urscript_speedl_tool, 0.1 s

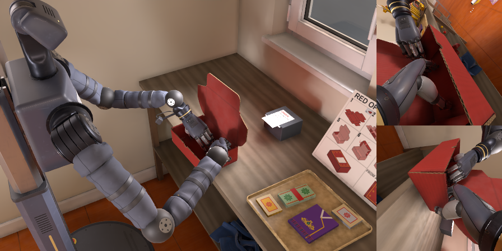R 110 1005 1035, 60 72 35, -51 1 86, 16, tips 16 43 123, 21 76 125, 4 72 123, -12 73 121, -28 74 109. L 2 1034 1152, 26 95 15, -56 2 83, 96, tips 15 14 121, 21 -106 124, 4 -106 125, -12 -107 122, -28 -104 102. Base. Camera 1808, -3 63 78, 100 5 0

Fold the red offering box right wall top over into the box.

speedl(in_tool([-0.004, 0.021, -0.010, 0.02, 0.01, 0.05]), a=5) # right
rq_move(253) # right
set_thumb([0.000, -0.010, 0.000]) # right
set_index([0.000, 0.000, 0.000]) # right
set_middle([0.000, 0.000, 0.000]) # right
set_ring([0.000, -0.012, 0.000]) # right
set_little([0.000, 0.000, 0.000]) # right
speedl(in_tool([0.000, 0.000, 0.000, 0.00, 0.00, 0.00]), a=5) # left
rq_move(15) # left
set_thumb([0.000, 0.000, 0.000]) # left
set_index([0.000, 0.000, 0.000]) # left
set_middle([0.000, 0.000, 0.000]) # left
set_ring([0.000, 0.000, 0.000]) # left
set_little([0.000, 0.000, 0.000]) # left
set_base([0.000, 0.000, 0.00])
